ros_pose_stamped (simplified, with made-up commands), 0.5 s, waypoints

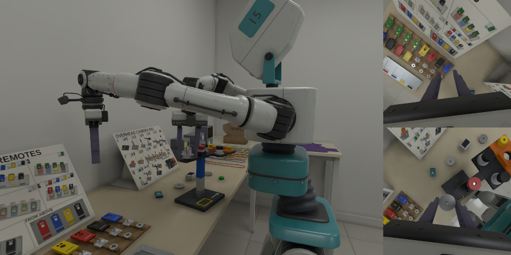R 363 86 223, 12 -13 -98, -85 -53 -3, 51. L 601 309 236, 0 -1 -100, 73 -68 0, 39. Base. Camera 13 863 429, 39 -91 -12, -92 -39 0
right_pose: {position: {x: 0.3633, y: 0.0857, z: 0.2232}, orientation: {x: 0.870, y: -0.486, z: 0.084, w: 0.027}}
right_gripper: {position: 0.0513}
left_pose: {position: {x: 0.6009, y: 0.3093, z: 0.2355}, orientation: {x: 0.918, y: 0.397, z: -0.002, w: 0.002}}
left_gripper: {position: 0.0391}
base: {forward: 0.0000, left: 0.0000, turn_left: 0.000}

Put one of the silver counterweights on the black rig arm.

right_pose: {position: {x: 0.3627, y: 0.0866, z: 0.2151}, orientation: {x: 0.870, y: -0.486, z: 0.084, w: 0.026}}
right_gripper: {position: 0.0413}
left_pose: {position: {x: 0.6008, y: 0.3093, z: 0.2356}, orientation: {x: 0.918, y: 0.397, z: -0.002, w: 0.002}}
